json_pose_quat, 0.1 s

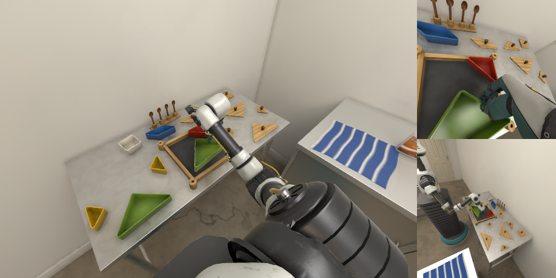R 465 -408 964, -18 23 -96, 74 -61 -29, 0, tips 15 38 124, 24 52 125, 7 53 126, -10 43 56, -22 42 51. Base. Head -40 46. Camera 55 -57 1530, 53 -44 -72, -64 -77 0
{"arm": {"position": [0.465, -0.408, 0.964], "rotation": [0.144, -0.895, -0.420, 0.034], "gripper": 0.000, "thumb": [0.015, 0.038, 0.124], "index": [0.024, 0.052, 0.125], "middle": [0.007, 0.053, 0.126], "ring": [-0.010, 0.043, 0.056], "little": [-0.022, 0.042, 0.051]}, "base": [0.000, 0.000, 0.000], "head": [-0.698, 0.803]}

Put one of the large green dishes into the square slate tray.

{"arm": {"position": [0.461, -0.422, 0.960], "rotation": [0.157, -0.915, -0.370, 0.045], "gripper": 0.001, "thumb": [0.015, 0.054, 0.118], "index": [0.022, 0.045, 0.122], "middle": [0.006, 0.046, 0.123], "little": [-0.021, 0.041, 0.052]}}
